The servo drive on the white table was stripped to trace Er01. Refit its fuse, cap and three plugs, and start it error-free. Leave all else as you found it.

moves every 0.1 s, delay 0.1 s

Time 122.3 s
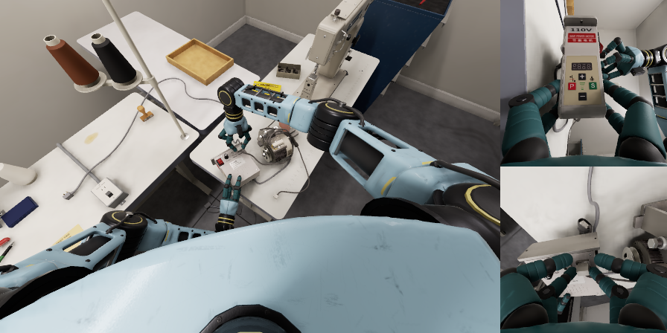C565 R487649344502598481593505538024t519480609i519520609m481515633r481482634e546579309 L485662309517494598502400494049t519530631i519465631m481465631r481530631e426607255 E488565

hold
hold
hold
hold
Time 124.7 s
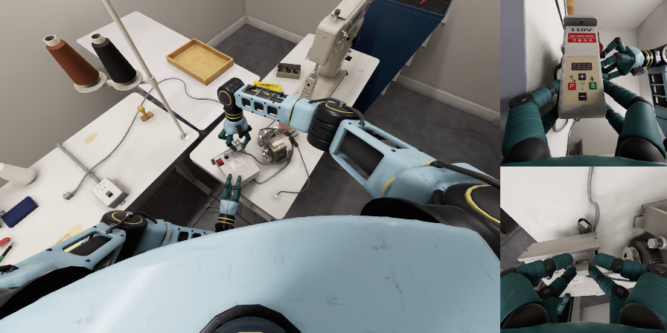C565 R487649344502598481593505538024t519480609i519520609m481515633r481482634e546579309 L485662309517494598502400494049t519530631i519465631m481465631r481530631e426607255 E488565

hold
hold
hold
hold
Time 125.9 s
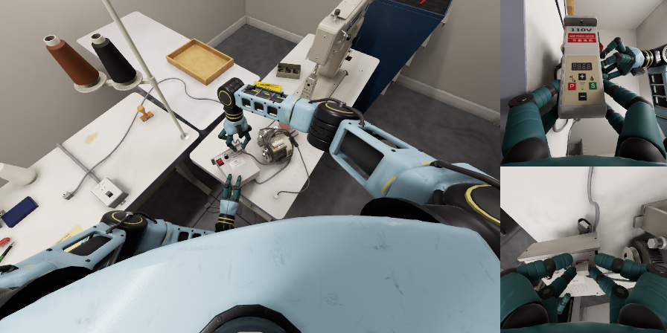C565 R487649344502598481593505538024t519480609i519520609m481515633r481482634e546579309 L485662309517494598502400494049t519530631i519465631m481465631r481530631e426607255 E488565

hold
hold
hold
hold
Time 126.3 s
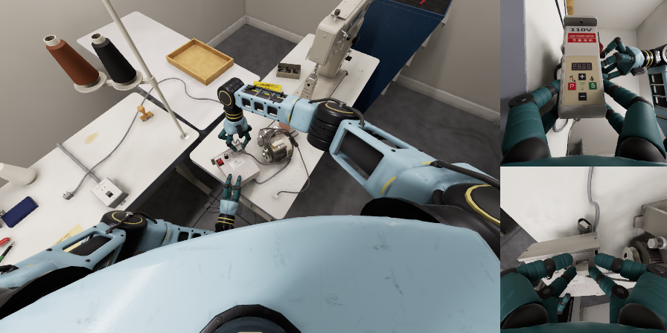C565 R487649344502598481593505538024t519480609i519520609m481515633r481482634e546579309 L485662309517494598502400494049t519530631i519465631m481465631r481530631e426607255 E488565

hold
R500502499
R500504499
R500505498
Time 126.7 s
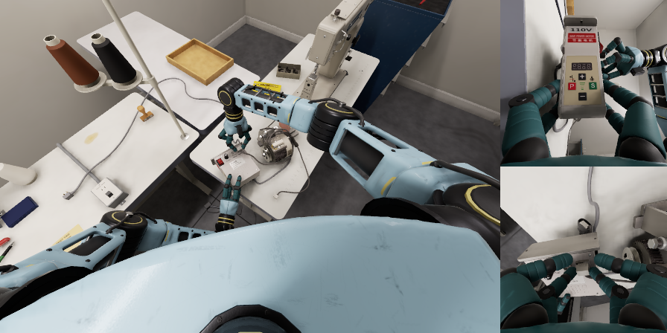C565 R487650345502598481593505538024t519480609i519520609m481515633r481482634e546579309 L485662309517494598502400494049t519530631i519465631m481465631r481530631e426607255 E488565

R500505498
R501504498 L500497499
hold
R501502498
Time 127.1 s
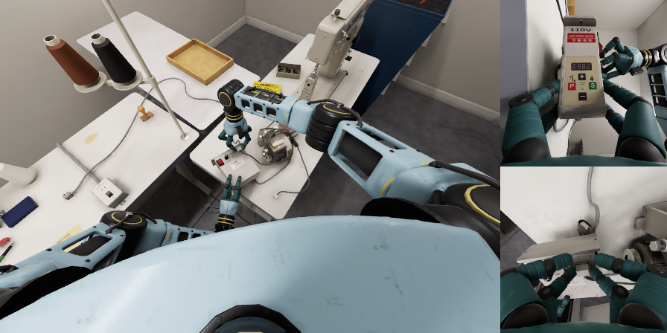C565 R487651345502598481592505538024t519480609i519520609m481516633r481482634e545579309 L485662309517495598502400495049t519529631i519465631m481465631r481530631e426607255 E488565

hold
R500499498
R500497497
R500494497
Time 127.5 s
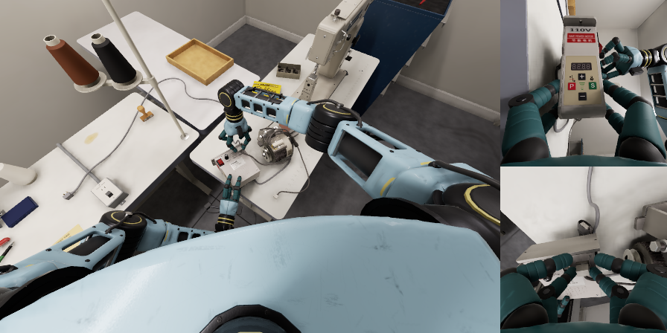C565 R487651345502598481592505538024t519480609i519520609m481516633r481482634e545579309 L485662309517496598502400495049t519529631i519464631m481465631r481529631e425607255 E488565

R501493498
R501494498
hold
hold
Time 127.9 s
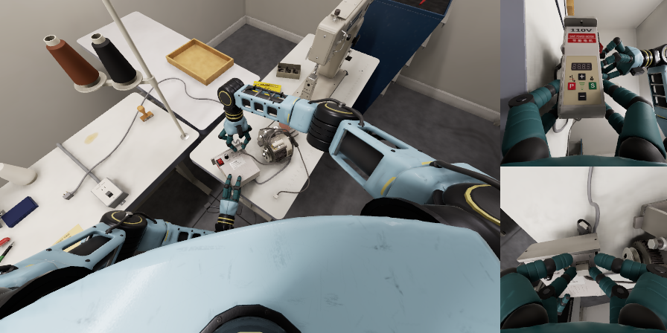C565 R487650345502598481593505538024t519480609i519520609m481516633r481482634e546579309 L485662309517494598502400494049t519529631i519464631m481465631r481529631e426607255 E488565

hold
hold
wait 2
Rm500507500r500495500
Rm500506499r500492500
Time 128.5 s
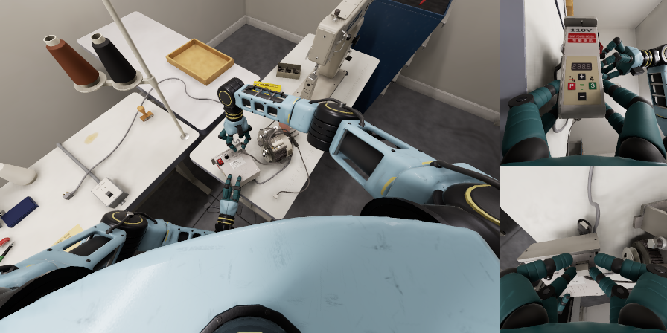C565 R487649345502598481593505538024t519480609i519520609m481516633r481482634e546579309 L485662309517494598502400493049t519529631i519464631m481465631r481529631e426607255 E488565

hold
Rm500506499r500496499
Rm500503499r500501498
Rm500501499
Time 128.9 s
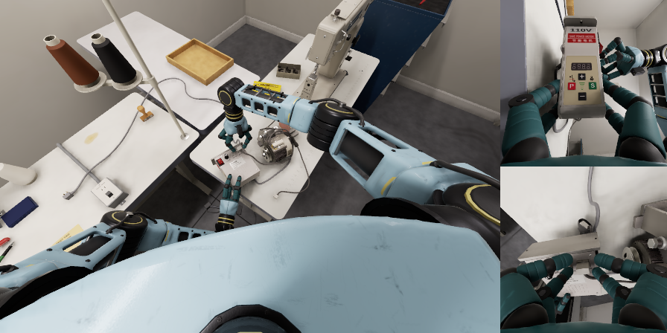C565 R487649345502598481593505537024t519480609i519520609m481522633r481475634e546579309 L485662309517494598502400494049t519529631i519464631m481465631r481529631e426607255 E488565

Rr500502498
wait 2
R500492498
R500485498501498500500e503493504
R501479497503490500500e507490506
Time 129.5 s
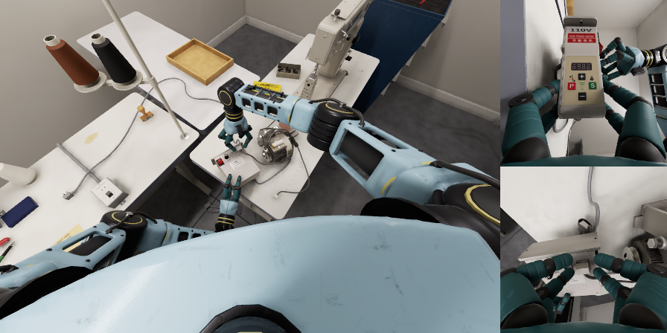C565 R487649344502598481593505537024t519480609i519520609m481523632r481478631e546579309 L485662309517494598502400494049t519529631i519464631m481465631r481529631e426607255 E488565

R502476496506481500500e511488507
R503478495510468500500
R503482494514459500500
R504486493516452499500
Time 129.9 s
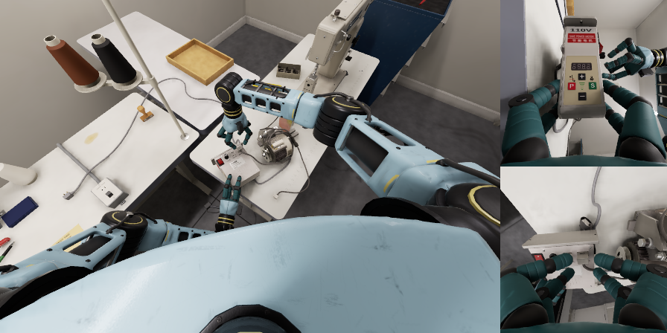C565 R488642344505599489582502557024t519480609i519520609m481522632r481478631e551575312 L485662309517494598502400494049t519529631i519464631m481465631r481529631e426607255 E488565

R504488492516450499500
R504489490516449498500e522489505
R505489489516448497500e523487505
R506489488516448496500e523486505
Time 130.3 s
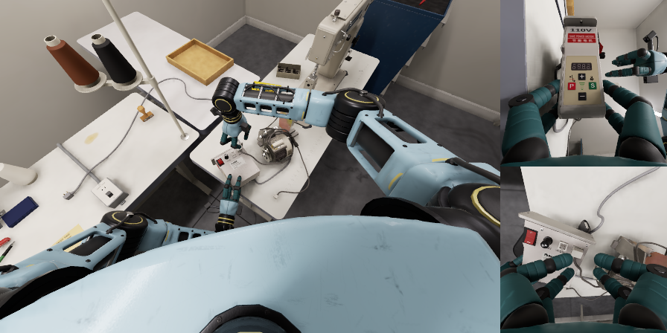C565 R489639343507599507548490587024t519480609i519520609m481523632r481478631e557574313 L485662309517494598502400494049t519529631i519464631m481465631r481529631e426607255 E488565

R507490487516448495500e524487503
R507491485516449493500e523487502
R507491483516449492500e522485502
R508492481516449490500
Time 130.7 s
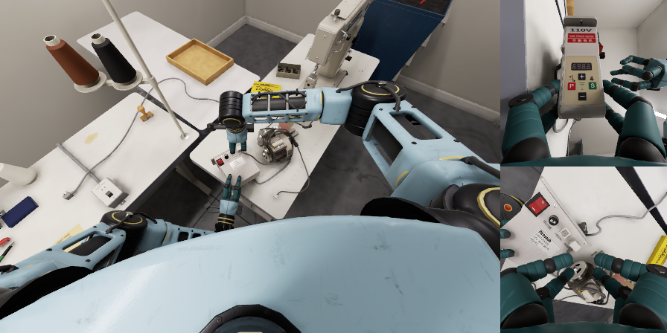C565 R491636340502596528495472596024t519480609i519520609m481523632r481478631e564569314 L485662309517494598502400494049t519529631i519464631m481465631r481529631e426607255 E488565

R509493480516450488500
R510494478517450487500
R510495476517451486500
R510495475517451485500e515483500
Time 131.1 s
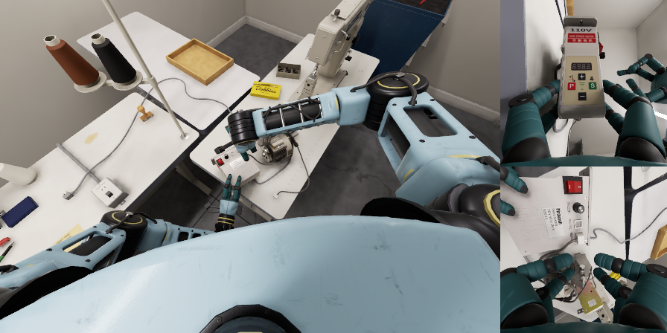C565 R493633335493590543444461573024t519480609i519520609m481523632r481478631e571565314 L485662309517494598502400494049t519529631i519464631m481465631r481529631e426607255 E488565

R510496473518452483500e512482501
R511498471518452481500e509483501
R512499469519453480500e505484501
R513500469519454479500e503483502
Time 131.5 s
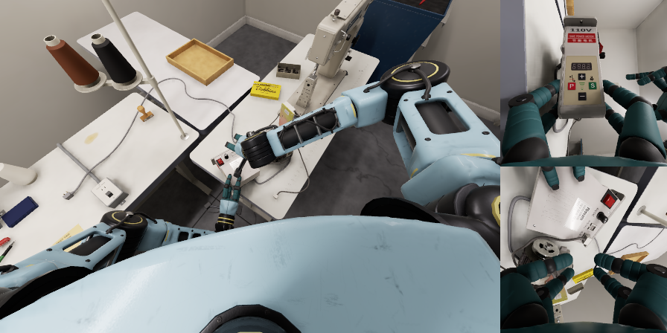C565 R496632328482583553410464526024t519480609i519520609m481523632r481478631e575560315 L485662310517494598502400494049t519529631i519464631m481465631r481529631e426607255 E488565

R513500469520455478500e502486502
R514502468520455477500e507498498
R515503468520456476500e517511493
R516504468521457475500e523523487
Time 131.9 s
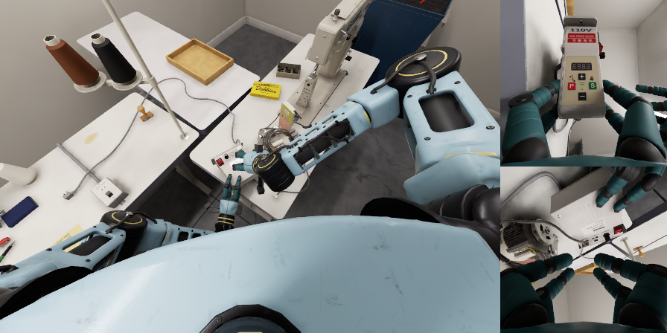C565 R500632319472576559405486473024t519480609i519520609m481523632r481478631e577556315 L485662310517494598502400494049t519529631i519464631m481465631r481529631e426607255 E488565

R517505468522458474500e527529483
R517506469523459473500e528531480
R518508471524460472500e528530478
R518509473525461471500e528529475
